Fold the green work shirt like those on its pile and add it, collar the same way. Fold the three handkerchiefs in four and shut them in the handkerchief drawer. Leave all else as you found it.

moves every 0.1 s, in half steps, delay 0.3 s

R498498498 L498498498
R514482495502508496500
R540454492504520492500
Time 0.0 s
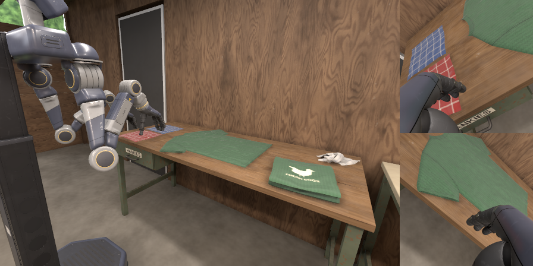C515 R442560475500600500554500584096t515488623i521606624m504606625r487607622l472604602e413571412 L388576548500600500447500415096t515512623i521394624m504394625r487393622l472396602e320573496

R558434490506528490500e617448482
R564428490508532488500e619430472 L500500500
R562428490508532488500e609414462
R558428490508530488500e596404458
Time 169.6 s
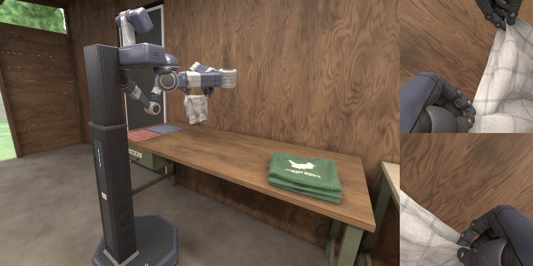C515 R513523595517596522547473584000t517548621i523559626m503551623r488551622l472553609e534495495 L475523624518596521404522481000t517449620i521439627m504452622r487451622l473449610e415548589

hold
hold
hold
R496498500
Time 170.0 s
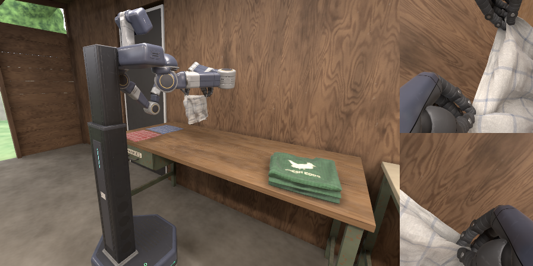C515 R513523595517596522547473584000t517548621i523559626m503551623r488551622l472553609e534495495 L475523624518596521404522481000t517449620i521439627m504452622r487451622l473449610e415548590

hold
hold
hold
hold
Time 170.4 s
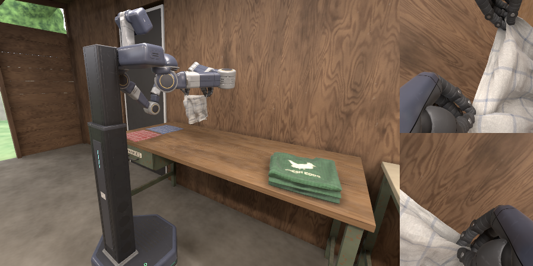C515 R513523595517596522547473584000t517548621i523559626m503551623r488551622l472553609e534495495 L475523624518596521404522481000t517449620i521439627m504452622r487451622l473449610e415548590

hold
hold
hold
hold
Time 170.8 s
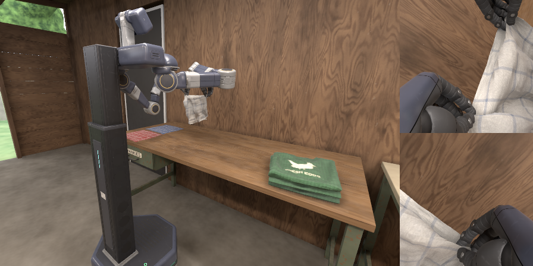C515 R513523595517596522547473584000t517548621i523559626m503551623r488551622l472553609e534495495 L475523624518596521404522481000t517449620i521439627m504452622r487451622l473449610e415548590

R485504477 L485504479498500502500
R470508459498502502500 L471508461498502502500
R464510451496502504500 L466510451498502502500
R464512453496500504500e503498484 L464512453496500504500
R466516455496500502500 L466516455496500504500
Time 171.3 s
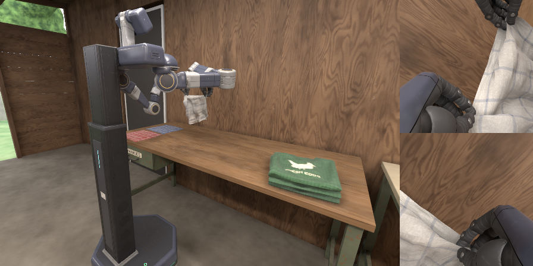C515 R511524592517596522547473584000t517548621i523559626m503551623r488551622l472553609e535496494 L473524622517597520404521481000t517449620i521439627m504452622r487451622l473449610e414549588

R468518457496500502500 L468518457496500504500
R468520457496500504500 L468518457496500504500
R468520457496500504500 L468520459496500504500e480520487
R470522459496500502500 L470524459496500502500e464522497
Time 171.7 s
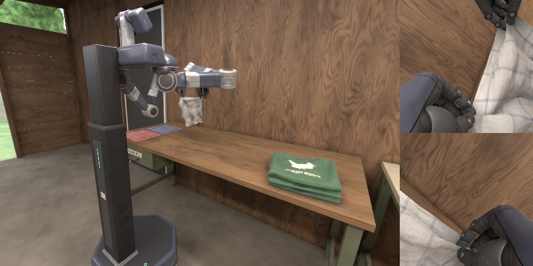C515 R504527581515597519548476584000t517548621i523559626m503551623r488551622l472553609e535496490 L465527611515597518404518481000t517449620i521439627m504452622r487451622l473449610e412554585

R469526461496500502500 L469526461496500502500e454522502
R469530463496500504500 L469530463496500504500e456522496
R471532463494500504500 L471532465496500504500e462524487
R471532465 L473532465496500502500e467526477
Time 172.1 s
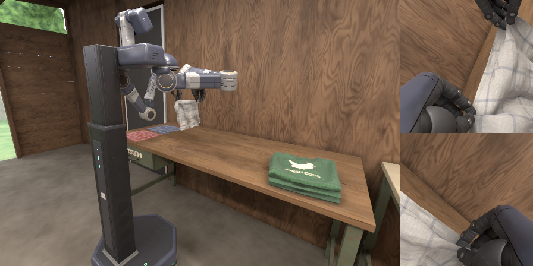C515 R497532572512598517549479585000t517548621i523559626m503551623r488551622l472553609e535499488 L459533602513598515403516480000t517449620i521439627m504452622r487451622l473449610e405559583

R473534465496500502500 L473534465496500502500
R471536465496500504500e502512496 L471536465496500504500
R475536467496500504500 L473536467496500504500
R487530483 L487530481
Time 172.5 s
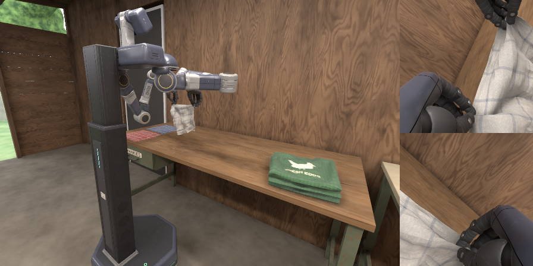C515 R491540564510599513549483585000t517548621i523559626m503551623r488551622l472553609e535502488 L453540594511599512403513480000t517449620i521439627m504452622r487451622l473449610e397565578

R498526498498500500500 L498526500
R504524506 L504524508498500502500
R506524508 L506524510
R506524510 L508524510
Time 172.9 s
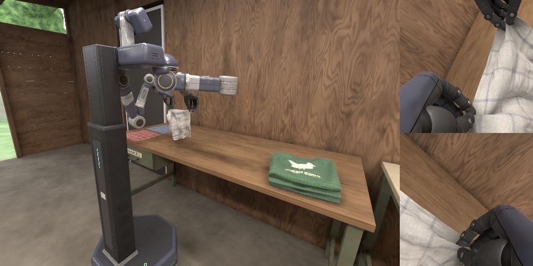C515 R487548559508599511550486586000t517549621i523559626m503551623r488551622l472553609e535505487 L449548589509599510403511479000t517449620i521439627m504452622r487451622l473449610e391570570

R508524510498500502500 L508524510
R508524512 L508526512
R511524516e500504498 L509526514498500500500
R513526519 L513526519
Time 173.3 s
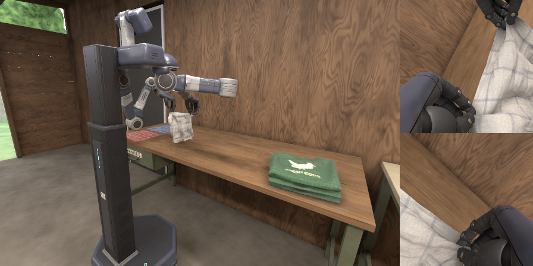C515 R489553562508599510549487586000t517549621i523559626m503551623r488551622l472553609e535508487 L451553591508599509403510479000t517449620i521439627m504452622r487451622l473449610e388571566

R517526523498500500500 L515526523498500500500
R517526525498500502500 L517526525498500502500
R519528527 L519528527
R521530527500500502500 L521530529
